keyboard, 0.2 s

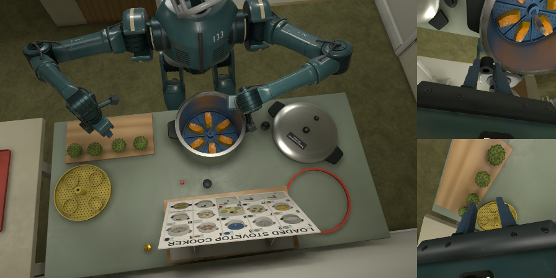R -352 941 368, -1 100 0, 78 1 -63, 38. L 121 943 476, -1 91 42, -100 1 -4, 25. Base. Camera 1962, 1 94 34, 100 -1 0

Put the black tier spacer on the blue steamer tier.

L> a49 r6 s23 e5 x11
